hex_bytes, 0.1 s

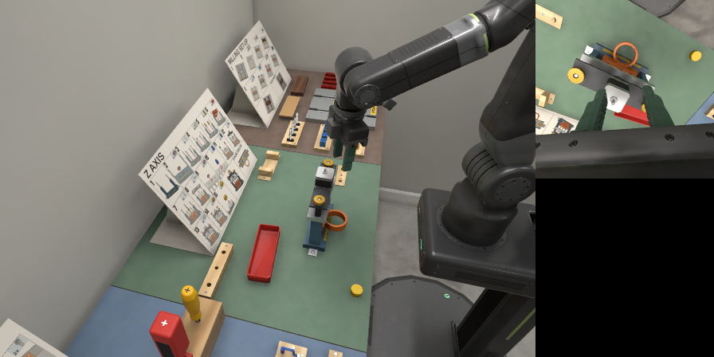R 166 549 670, 0 100 1, 27 1 -96, 44. Base. Camera 811, -1 67 74, 100 2 0

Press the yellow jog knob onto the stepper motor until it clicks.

7D091B8957FF8027409A7800800800
